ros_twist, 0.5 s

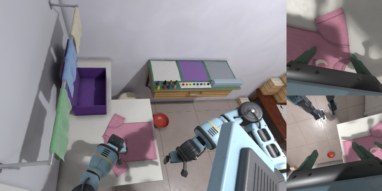R 286 22 216, 0 0 -100, 20 98 0, 110. L 457 310 50, 0 0 -100, 21 98 0, 110. Base. Camera 172 377 1139, 50 -28 -82, -31 -94 13

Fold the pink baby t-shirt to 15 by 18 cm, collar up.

right_twist: {linear: {x: 0.042, y: 0.022, z: -0.087}, angular: {x: 0.01, y: 0.01, z: -0.69}}
right_gripper: {position: 0.095}
left_twist: {linear: {x: -0.060, y: -0.001, z: 0.012}, angular: {x: 0.00, y: 0.00, z: 0.70}}
left_gripper: {position: 0.095}
cmd_vel: {linear: {x: 0.000, y: 0.000}, angular: {z: 0.000}}
